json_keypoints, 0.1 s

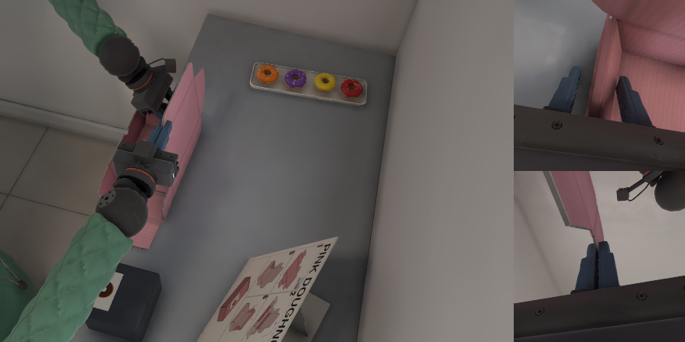R 711 160 1028, 18 98 -6, -98 17 -4, 2. L 700 342 833, 61 -11 -79, -18 -98 0, 45. Base. Camera 879 -498 1889, 2 56 -83, 99 8 8
{"right": {"points": [690.2, 42.3, 1035.1, 722.1, 158.3, 1028.2, 700.6, 162.1, 1027.3]}, "left": {"points": [627.7, 355.4, 927.8, 694.5, 309.9, 833.3, 706.1, 373.7, 833.0]}, "base": [0.0, 0.0, 0.000]}

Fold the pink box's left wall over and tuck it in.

{"right": {"points": [691.6, 41.3, 1032.3, 722.2, 157.5, 1024.0, 702.5, 160.9, 1023.4]}, "left": {"points": [628.3, 355.4, 927.3, 696.3, 315.9, 832.8, 705.6, 368.1, 832.6]}, "base": [-0.1, 0.0, 0.000]}
